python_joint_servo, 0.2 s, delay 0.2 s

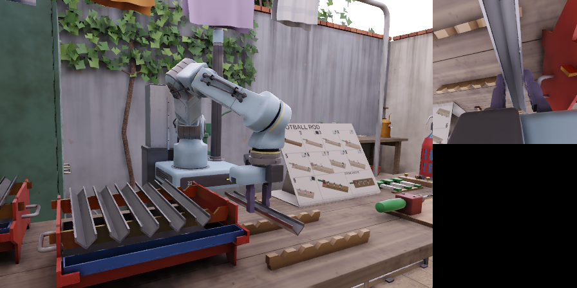R joints 29 64 46 65 -68 80 -7, 709 -97 100, 0 0 -100, 0 -100 0, 28. Torso joints 527. Camera 1198 -473 295, -88 46 -10, 46 89 2
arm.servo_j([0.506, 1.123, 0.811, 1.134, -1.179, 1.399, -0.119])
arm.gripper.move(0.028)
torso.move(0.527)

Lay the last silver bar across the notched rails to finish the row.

arm.servo_j([0.581, 1.003, 0.812, 1.150, -1.142, 1.519, -0.258])
arm.gripper.move(0.000)
